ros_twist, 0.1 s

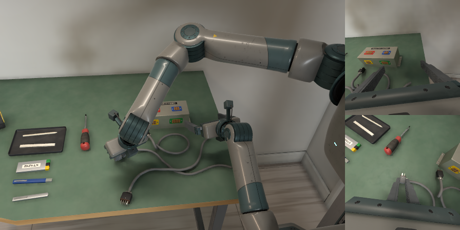R 706 -338 37, 20 -42 -88, -91 -42 0, 20. L 378 -424 80, 14 -84 -53, -99 -16 0, 128. Camera 688 405 886, -16 -73 -67, -98 19 4

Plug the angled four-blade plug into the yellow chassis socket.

right_twist: {linear: {x: -0.045, y: -0.035, z: 0.152}, angular: {x: 0.07, y: 0.04, z: -0.17}}
right_gripper: {position: 0.000}
left_twist: {linear: {x: 0.000, y: 0.000, z: 0.000}, angular: {x: 0.00, y: 0.00, z: 0.00}}
left_gripper: {position: 0.128}
